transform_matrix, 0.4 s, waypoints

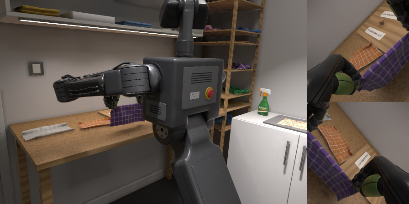R 514 -167 152, 2 0 -100, 94 34 2, 0, tips 14 44 124, 21 51 126, 2 49 125, -13 47 122, -28 48 110. L 496 22 149, 1 1 -100, -99 15 -1, 0, tips 13 -44 124, 17 -57 126, 4 -52 125, -13 -48 122, -28 -50 110. Base. Camera -551 645 453, 74 -64 -22, -65 -76 3
right matrix: -0.336 0.941 0.022 0.514 0.942 0.337 -0.001 -0.167 -0.008 0.020 -1.000 0.152; gripper: 0.000; thumb: 0.014 0.044 0.124; index: 0.021 0.051 0.126; middle: 0.002 0.049 0.125; ring: -0.013 0.047 0.122; little: -0.028 0.048 0.110
left matrix: -0.147 -0.989 0.011 0.496 -0.989 0.147 0.006 0.022 -0.007 -0.010 -1.000 0.149; gripper: 0.000; thumb: 0.013 -0.044 0.124; index: 0.017 -0.057 0.126; middle: 0.004 -0.052 0.125; ring: -0.013 -0.048 0.122; little: -0.028 -0.050 0.110
base: 0.000 0.000 0.000

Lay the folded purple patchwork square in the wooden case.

right matrix: -0.466 0.883 0.055 0.575 0.885 0.466 0.005 -0.210 -0.021 0.052 -0.998 0.219; thumb: 0.019 0.077 0.106; index: 0.019 0.030 0.116; middle: 0.005 0.039 0.120
left matrix: -0.015 -0.998 0.059 0.531 -1.000 0.016 0.015 -0.029 -0.016 -0.059 -0.998 0.221; thumb: 0.020 -0.077 0.106; index: 0.019 -0.037 0.117; middle: 0.005 -0.042 0.120; ring: -0.013 -0.047 0.122
